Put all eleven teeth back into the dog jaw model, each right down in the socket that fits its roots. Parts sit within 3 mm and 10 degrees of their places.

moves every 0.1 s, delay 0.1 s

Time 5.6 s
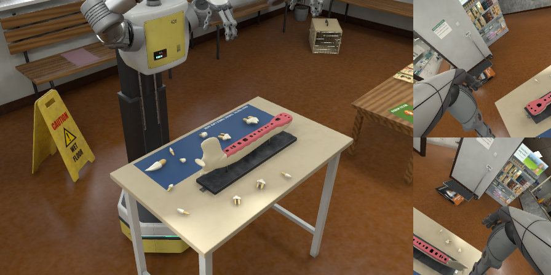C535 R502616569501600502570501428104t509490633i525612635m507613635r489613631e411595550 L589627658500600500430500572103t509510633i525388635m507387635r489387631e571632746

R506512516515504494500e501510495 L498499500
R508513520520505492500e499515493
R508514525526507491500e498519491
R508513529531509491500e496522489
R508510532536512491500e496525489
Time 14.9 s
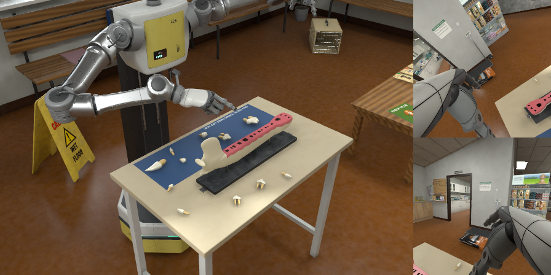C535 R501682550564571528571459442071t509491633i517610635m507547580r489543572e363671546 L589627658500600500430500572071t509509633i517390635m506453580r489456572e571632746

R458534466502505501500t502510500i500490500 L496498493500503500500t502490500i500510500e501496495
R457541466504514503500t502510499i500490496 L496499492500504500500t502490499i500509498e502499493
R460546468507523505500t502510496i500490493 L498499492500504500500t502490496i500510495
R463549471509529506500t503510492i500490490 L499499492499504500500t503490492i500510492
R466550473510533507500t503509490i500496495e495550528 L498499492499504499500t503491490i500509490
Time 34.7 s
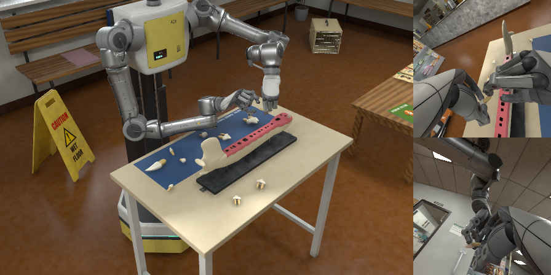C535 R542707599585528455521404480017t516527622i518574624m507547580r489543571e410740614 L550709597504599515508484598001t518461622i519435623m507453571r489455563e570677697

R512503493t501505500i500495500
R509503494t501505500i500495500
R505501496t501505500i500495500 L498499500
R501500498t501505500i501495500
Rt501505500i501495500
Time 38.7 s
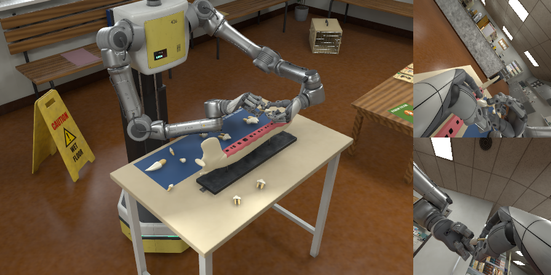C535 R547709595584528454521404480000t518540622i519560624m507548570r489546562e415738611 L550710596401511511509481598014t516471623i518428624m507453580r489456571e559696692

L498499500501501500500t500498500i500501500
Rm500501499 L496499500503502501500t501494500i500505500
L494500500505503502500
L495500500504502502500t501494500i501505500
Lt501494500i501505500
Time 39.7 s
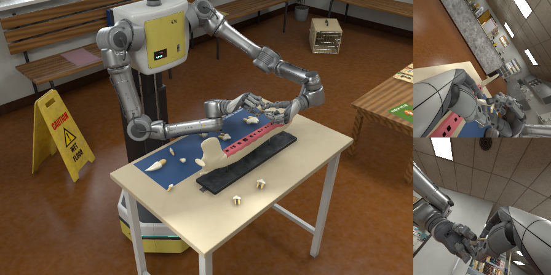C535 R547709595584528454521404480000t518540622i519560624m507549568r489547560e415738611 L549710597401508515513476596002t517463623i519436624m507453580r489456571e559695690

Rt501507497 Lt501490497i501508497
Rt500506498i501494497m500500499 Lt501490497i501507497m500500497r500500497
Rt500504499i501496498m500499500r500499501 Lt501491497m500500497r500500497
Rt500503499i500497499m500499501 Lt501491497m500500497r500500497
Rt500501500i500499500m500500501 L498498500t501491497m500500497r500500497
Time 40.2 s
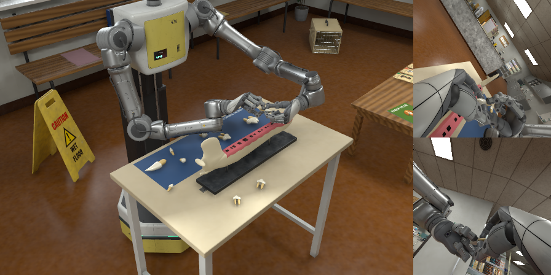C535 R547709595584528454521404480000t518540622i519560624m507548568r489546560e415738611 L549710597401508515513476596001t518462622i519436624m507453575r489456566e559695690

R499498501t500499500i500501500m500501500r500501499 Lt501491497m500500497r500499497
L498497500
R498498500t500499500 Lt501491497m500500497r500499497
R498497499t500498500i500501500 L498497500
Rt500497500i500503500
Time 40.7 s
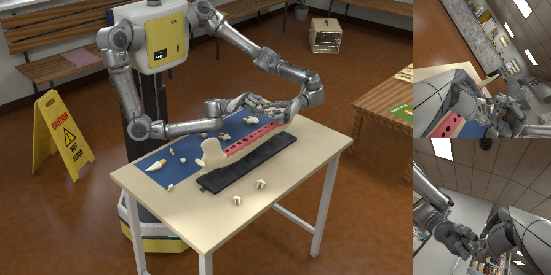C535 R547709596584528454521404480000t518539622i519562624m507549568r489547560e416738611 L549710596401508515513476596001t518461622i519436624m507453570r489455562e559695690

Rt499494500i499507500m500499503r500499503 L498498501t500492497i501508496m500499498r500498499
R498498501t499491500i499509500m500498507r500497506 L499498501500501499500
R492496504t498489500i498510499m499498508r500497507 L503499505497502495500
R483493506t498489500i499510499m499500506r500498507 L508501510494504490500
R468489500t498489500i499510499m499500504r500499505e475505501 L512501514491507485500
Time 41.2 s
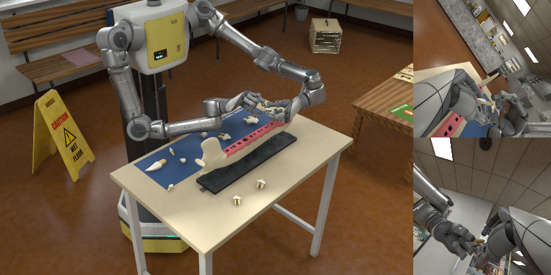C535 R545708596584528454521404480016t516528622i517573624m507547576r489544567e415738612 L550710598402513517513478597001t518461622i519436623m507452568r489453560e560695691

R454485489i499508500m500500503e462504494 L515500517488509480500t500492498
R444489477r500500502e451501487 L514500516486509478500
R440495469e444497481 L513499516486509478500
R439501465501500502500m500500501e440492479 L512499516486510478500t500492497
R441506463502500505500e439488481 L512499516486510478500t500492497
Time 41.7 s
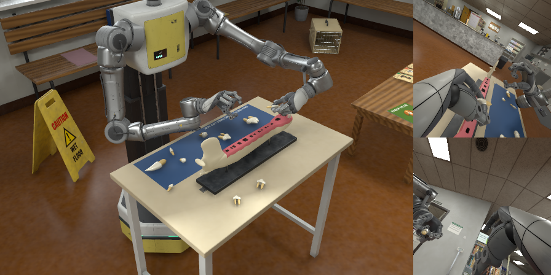C535 R519703586584529455522405480030t514519622i516583623m507547580r489543571e392740609 L559712607418553523524494597001t518461622i519436623m507452568r489453560e564689694

R442510462504500509500e439483483 L511499515486510478500t500492497e508491516
R443513462506499513500e438476479 L510499515486510478500t500492498
R444515462507499516500e438464469 L510499515486510478500t500492498
R445519462508499518500e439450459 L509501515486509478500t500492498
R447522462509499520500e443437453 L508502515486509479500t500492497
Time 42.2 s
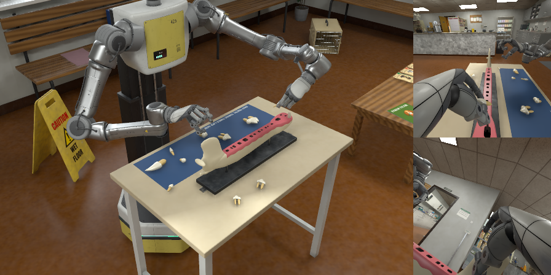C535 R489711566576552461544415472030t514519622i516583623m507547580r489543571e358728596 L567714615452586517541505591001t518461623i519436623m507452568r489453560e567686705

R448525462510499522500e449426452 L508502515486509479500t500492497
R451528463511498524500e460416452 L509503515486509478500t500492497
R454532465511498526500 L508505515486510478500t500492497
R458537468512497529500 L507507515486510479500t500492497
R463542471514497531500 L507509515486509479500t500492498
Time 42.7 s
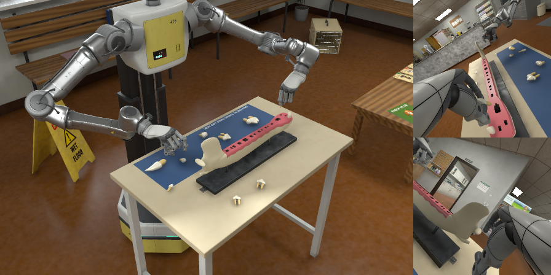C535 R462729547547585478576448461030t514519622i516583623m507547580r489543571e333688572 L573717622493600497559507580001t518461622i519436623m507452568r489453560e567687720

R476549480514498532500 L507513514486509479500t500492498
R491553493513498530500 L506517512487509480500t500492498
R500544502509498522500 L504518508491506486500t500492497
R504529507505498512500 L501517504t500492497
R503514506 L499511502t500492497
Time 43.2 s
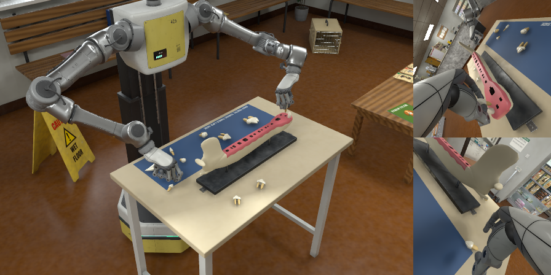C535 R452755541502600499591498460030t514519622i516583623m507547580r489543571e347665552 L577725626523594475571501570001t518461622i519436623m507452568r489453560e562693735

L499504501500500499500t500492497
Lt500492497
Lt500492498
Lt500492498
Lt500492497
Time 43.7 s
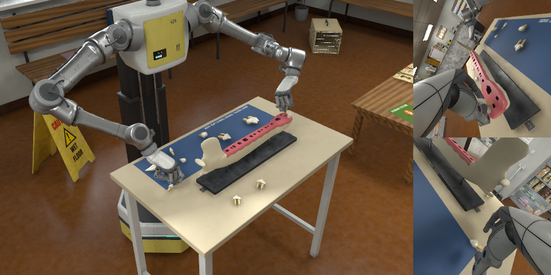C535 R453757542500600500592500460030t514519622i516583623m507547580r489543571e350667551 L577727626524594475571500570001t518461622i519436623m507452568r489453560e561694736

L499499502t500492497
R501499502 L500499502t500492497
Lt499492497
Lt499492497
Lt499492498
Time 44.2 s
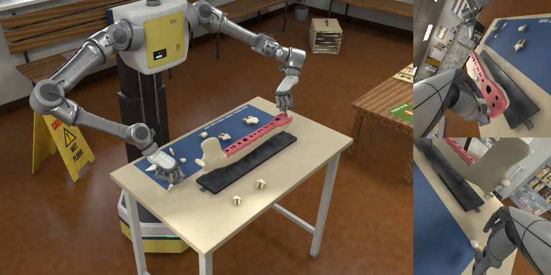C535 R453757542500600500592500460030t514519622i516583623m507547580r489543571e351667551 L577727626524594475571500570001t518461622i519436623m507452568r489453560e561694736

Lt499492498
R499502501t500502500i500497500 L499500501500500501500t499492498
R499508501t501505500i501495500 L500501502501500502500t499492497
R499513500500499500500i501495500 L501502502502500502500t499492497
R499516500i501495500 L502503501502500503500t499492497
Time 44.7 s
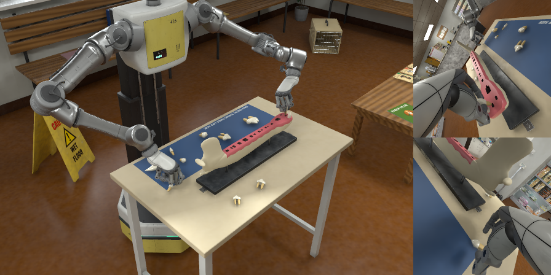C535 R453759542500600500592500460025t515522622i517579623m507547580r489543571e351669551 L578727627522595476571501570001t518461622i519436623m507452568r489453560e561694736

R499515501t500502500i500495500 L501505501t499492497
R499511501t500504500i500495500 L500507501t499492497
R499506501t501504500i501495500 L499509501t499492498
Rt501505500i501495500 L499510501t499492498
Rt501505500i501495500 L500509501t499492498
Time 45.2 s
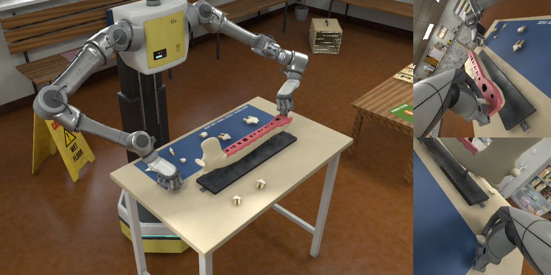C535 R453765542500600500592500461016t516527622i518572623m507547580r489543571e352674552 L578732627520595478571502570001t518461622i519436623m507452568r489453560e561695735

Rt501505500i500496500 L500506501t499492497
Rt501505500i500496501 L499503501t499492497
Rt501505500i500496501 L499502501t499492497
Rt501505500i500496500 Lt499492498
Rt500501500i500499500 Lt499492498
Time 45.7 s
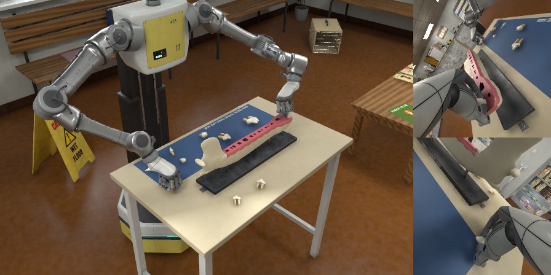C535 R453765542500600500592499461006t517534622i518566624m507547580r489543571e352674552 L578734627520595477571502570001t518461622i519436623m507452568r489453560e560696735

Rt500502499i500497499m500500499r500500499 Lt499492498
Rt500505498i501494498m500500497r500500497 Lt499492498
Rt500508498i501492497m500500496 Lt499492498
Rt500507498r500500497 Lt499492498
Rt500508498m500500497r500500497 Lt499492498
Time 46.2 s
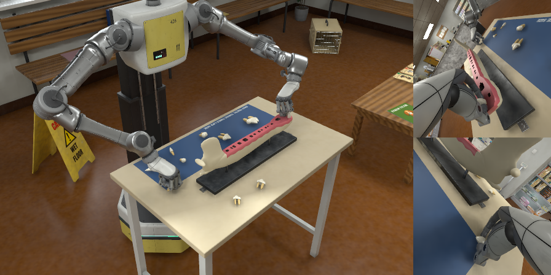C535 R453765542500600500592500461004t517536622i519565623m507547577r489543569e352674552 L578734627520595478571502570001t518461622i519436623m507452568r489453560e560696735

Rt500507498m500500497r500500497 Lt499495499i501505498
Rt500507498m500500497r500500497 L499501501t500499500i500501500
Rt500507498m500500497r500501497 Lt500501500i500499500
L500500501
Rt500507498m500500497r500501497 Lt500501500i500499500
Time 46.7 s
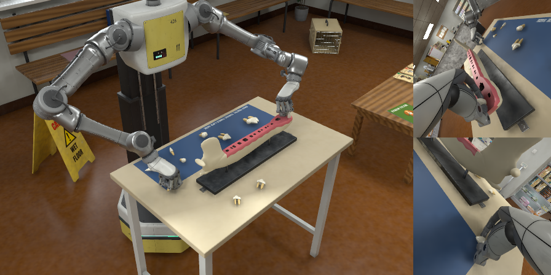C535 R453765542500600500592500461004t517536622i519565623m507547572r489544564e352674552 L578734627520595478571502570002t518462622i519435623m507452568r489453560e560696735

L499499501t500501500i500499500
Rt500507498m500501497r500501498 L499498501t499504500i499496500
Lt499510500i499491500m500501505r500502504
R500498502 L499495501t498512500i498489500m500501506r500501505
R500492503501499501500 L498490502t498511500i499489500m500500507r500501506
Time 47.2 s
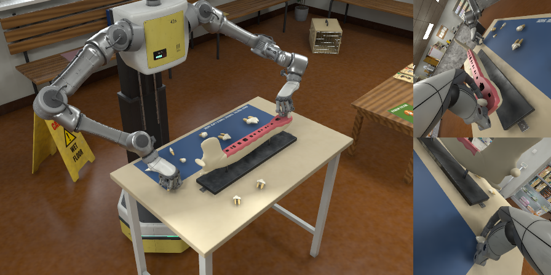C535 R453765542500600500592500461004t517536622i519565623m507548568r489546561e351674552 L578733627520595478571502570013t516469622i518428623m507453571r489454563e560696735

R505487511501497502500 L495484501501503499500t499508500m500500507r500501506
R516486528501491503500 L487480497503510498500m500500506
R526486542500484506500t500507497m500501499r500501499 L478476491506518497500r500502504
R533486549499479509500t500507497 L469471487509524498500r500501502
R536484551499477511500t500507498 L461468484510528499500
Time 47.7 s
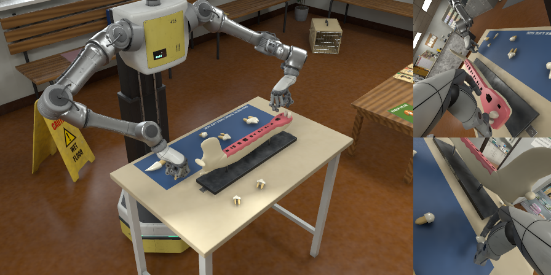C535 R461759556493600500597506477005t517536622i519565623m507549568r489546560e358671548 L571723624519596480583495556027t515479622i517419623m507453580r489456571e564691731

R538482551500476512500 L455467482508531498500
R540480550503476514500t500507498e580483480 L450467482504532497500
R542478546507476516500t500507498e589473484 L448469482500532494500
R542476540511478516500t500507498e589467492 L448474482495531491500
R540476533515480515500t500507498 L450480483490528488500
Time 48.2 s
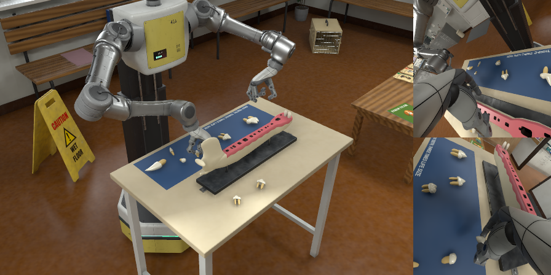C535 R481750581470595497593530522005t517536622i518565623m507549567r489547560e394665539 L546707614517596477599483501027t515479622i517419623m507453580r489456571e570681706

R538475526518483514500t500507498 L453487484487525485500
R538473520520484513500t500507498 L455493485486522482500
R540470514522485512500t500507498 L457501483485521479500
R543466507524485511500t500507498 L459512481485520478500
R542463501524485509500t500507498 L464520481487518480500e483518475
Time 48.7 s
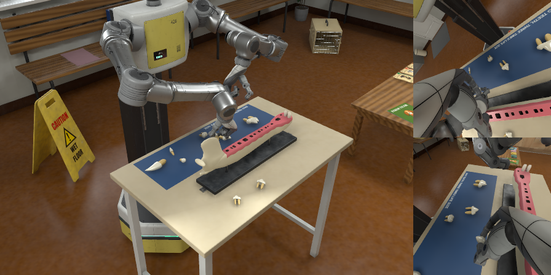C535 R501736593445582514571536560005t517536622i518565623m507549567r489547560e431654543 L523703602530578445579448469027t515480622i517419623m507453580r489456571e567680689

R535465494519488507500t500507498 L473526483491514485500
R526470491512491505500t500507498 L483526487495510490500
R517478491506495503500t500507498 L492518492498505495500
R509487494503497502500t500507498 L498509496499502499500
R503494497t500507498 L500504498
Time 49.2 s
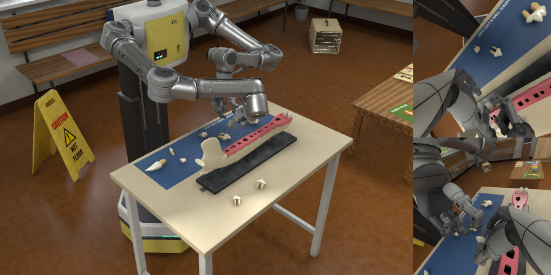C535 R515721589434572523555525579005t517536622i518565623m507549567r489547560e452657555 L513714594533565431559429462027t515480622i517419623m507453580r489456571e560687680

Rt500507498
Rt500507498
Rt500507498
Rt500507498 L499499501
Rt500507498
R498499501t500507498
Rt499507498
Rt499507498
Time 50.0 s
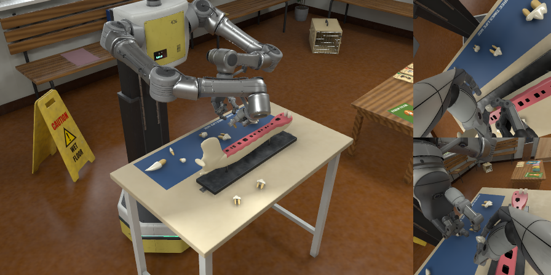C535 R516720589433571523555525580005t517536622i518565623m507549567r489547560e453657556 L513714594532565431560429462027t515480622i517419623m507453580r489456571e560688680

Rt499507498
Rt499507498
Rt499507498 Lt500499500i500501500
Rt499507498 L501502497t501496500i500504500
Rt499507498 L503506492499500499500t501495500i500505500
Rt499507498 L504508490i501504500
Rt499507498 L504508490t501496500i501504500
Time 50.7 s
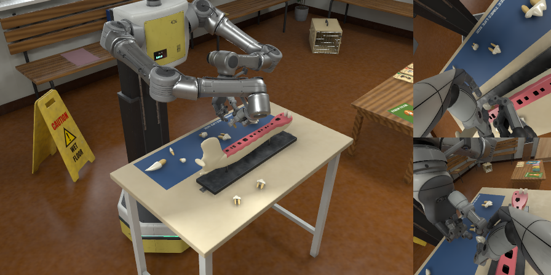C535 R516720589433571523555525580005t517536622i518565623m507549567r489547560e453657556 L514716591533564431559429462021t515476622i517423623m507453580r489456571e559688680

Rt499507498 L503506492t501496500i501504500
Rt499507498 L502505495t501496500i500504500
Rt499507498 L501503498t501496500i500504500
Rt499507498 Lt501496500i500504500
Rt499507498 Lt501496500i501504500
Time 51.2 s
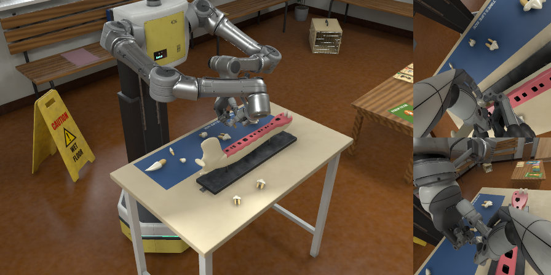C535 R516720589433571523555525580005t517536622i518565623m507549567r489547560e453657556 L516720588533564431559429462012t516470622i518429623m507453580r489456571e559689679

Rt499507498 Lt501496500i501504500
Rt499507498 Lt500496500i500504500
Rt499507498i501492497 Lt501496500i500504500
Rt499507498 Lt501496500i500504500
Rt499507498 Lt501496500i501504500
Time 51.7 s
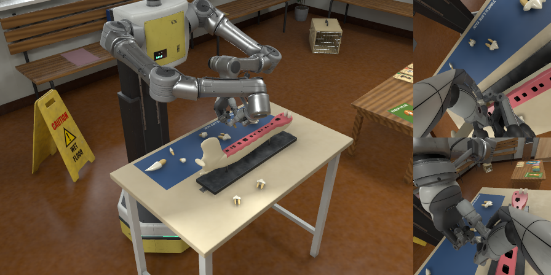C535 R516720589433571523555525580005t517536622i519565623m507549567r489547560e453657556 L516720588533564430559429462003t517464622i519435623m507453580r489456571e559689679

Rt499507498 Lt500499500i500501500
Rt499507498 Lt500497499i500503498m500500499r500500499
Rt499507498 Lt501494497i501506496m500500496r500500497
Rt499507498 Lt500493497i501507496r500500497
Rt499506498i501494497 Lt500493498m500500497r500500497
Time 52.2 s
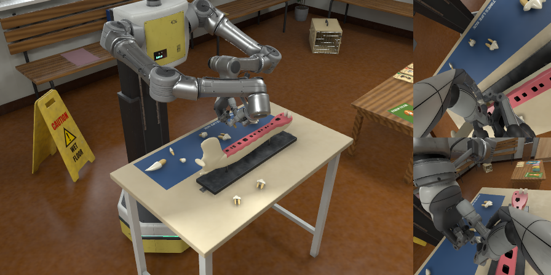C535 R516720589433571523555525580005t517536622i519565623m507549567r489547560e453657556 L516720588533564431559429462001t518462622i519437623m507453577r489456569e559689679

Rt500503499i501497499 L499498501t500493498i501507498m500500497r500500497
R499498501t500499500i500501500 Lt500493498m500500497r500500497
L499497501t500493498m500500497r500500497
R499498501t500499500 Lt500493498m500500497r500499497
R499498500t500499500i500501500 L499498500
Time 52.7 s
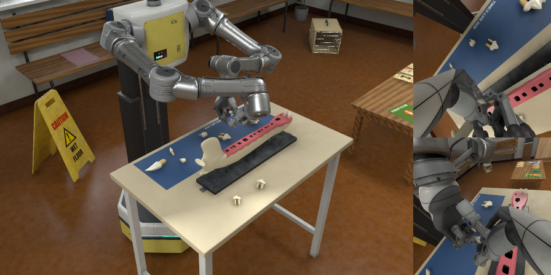C535 R516720589433571523555525580007t517534622i519566624m507549567r489547560e453657556 L516719588533564430559429462001t518462622i519437624m507453572r489456564e559689679

R498498500t500498500i500502500 L499498500t500493498m500500497r500499497
R498498501t499494500i499507500m500499503r500499502 L499498501
R499497501t499491500i499509500m500498507r500499505 L499497501
R502495500t498490500i498510500m500498508r500499507 L499496507500500501500t500493498m500499498r500498499
R506492498t499492500i499508500m500499508r500499506 L499495516501501503500
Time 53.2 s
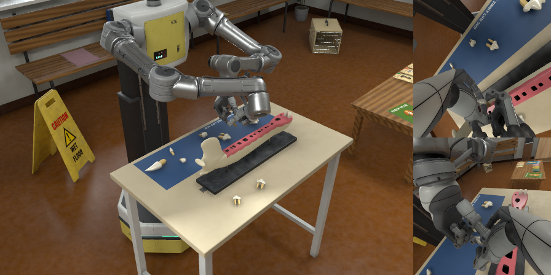C535 R516719589433571523555525580018t516527622i518575624m507547572r489545563e453656556 L516718588533564430559429462001t518462622i519437624m507453569r489455561e559688679

R510489493500496499500r500499505 L505494529501507510500
R513488487499491497500m500501504r500499504 L511493540501514518500e519500555
R507495489498482494500r500499503 L518496541501519523500e518498562
R495505495496473491500 L523500533500522525500e513495555
R482513501494468490500 L524502523500521524500
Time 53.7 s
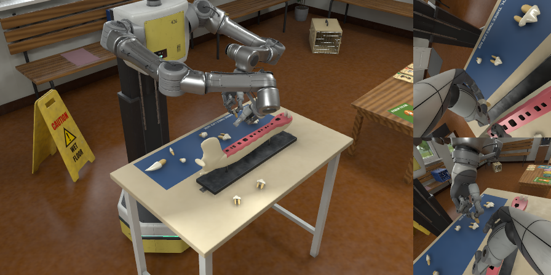C535 R520716583435576509540523589027t515520622i517581624m507547580r489544571e460654561 L520716605498569428566447447001t518462622i519437624m507452567r489453560e566688700

R475517505493467491500 L524503515501520521500
R470520509492466493500e494501495 L523504510502518517500
R467521513492466495500e494500495 L523505507504515513500
R465522516492465498500e497504498 L522506506506512509500
R463523518493465501500e500508501 L522506504507509505500
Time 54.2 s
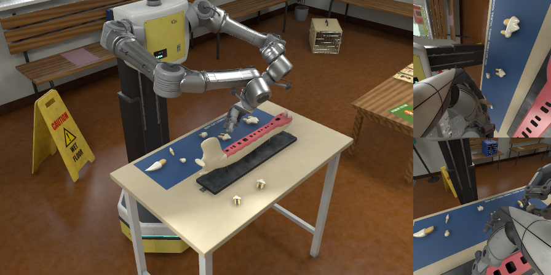C535 R507726585456582463484534593027t515520622i517581624m507547580r489543571e457654558 L532718613454564438560470426001t518462622i519437624m507452567r489453560e568685710

R462523518495466505500e504511505 L521505502509505500500
R461523518496466507500e506512507 L519505500510502497500
R461523518498466509500e511506510 L518504499511499495500
R460522517499466511500e516499513 L517504499513497493500
R460520517501467512500e514504513 L516503498513495491500t500494498
